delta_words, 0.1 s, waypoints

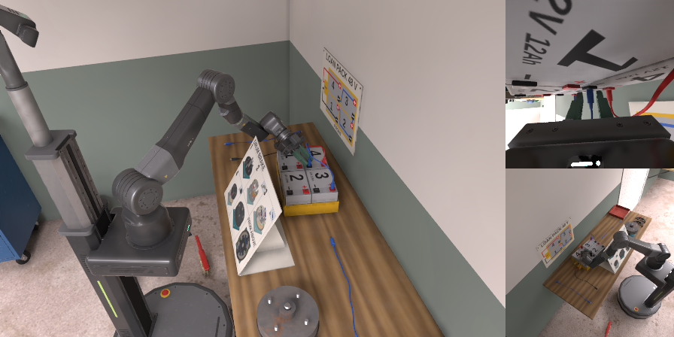R 168 891 1197, 62 51 -60, 69 0 72, 25. Base. Camera 1013, -4 61 79, 100 6 0

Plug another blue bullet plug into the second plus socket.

R left 20 up 20 away 10 tipaway 0 B500501500
